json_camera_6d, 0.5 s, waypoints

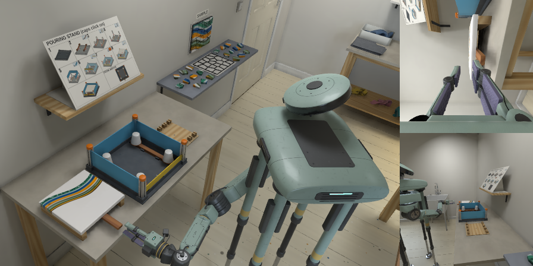R -279 382 1380, -84 -41 36, -11 78 62, 25. Base. Camera 2085, 11 -78 -62
{"arm": {"position": [-0.279, 0.382, 1.380], "rotation": [0.528, -0.484, 0.698, -0.111, 0.775, 0.622], "gripper": 0.025}, "base": [0.000, 0.000, 0.000]}

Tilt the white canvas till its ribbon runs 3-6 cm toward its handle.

{"arm": {"position": [-0.297, 0.408, 1.411], "rotation": [0.528, -0.484, 0.698, -0.112, 0.775, 0.622], "gripper": 0.025}, "base": [0.000, 0.000, 0.000]}
